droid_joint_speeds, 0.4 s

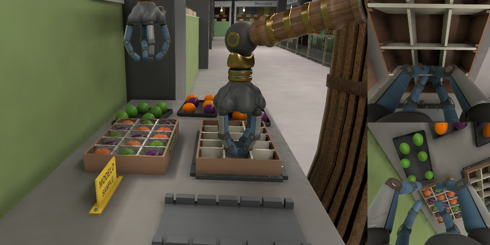R joints 48 78 -111 97 75 -71 -36, 666 -248 1079, 0 0 -100, 0 100 0, 56, tips 0 -38 179, 38 0 179, 0 38 179, -38 0 179. L joints 59 48 -119 97 41 -74 81, 517 190 872, 1 1 -100, -91 -41 -1, 6, tips 0 12 178, 12 1 178, -1 -13 178, -14 0 177. Torso joints 637. Camera 891 965 1195, -27 -92 -28, -96 28 0

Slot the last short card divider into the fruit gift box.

[0.00, 0.00, 0.00, 0.00, 0.00, 0.00, 0.00, 0.71, 0.000, 0.000, 0.000, 0.000, 0.000, 0.000, 0.000, 0.000, 0.000, 0.000, 0.000, 0.000, -0.01, -0.01, 0.00, -0.01, 0.00, 0.00, 0.00, 0.96, 0.003, 0.041, 0.021, 0.056, 0.011, 0.033, -0.025, -0.045, 0.025, -0.046, -0.025, 0.028, 0.000]
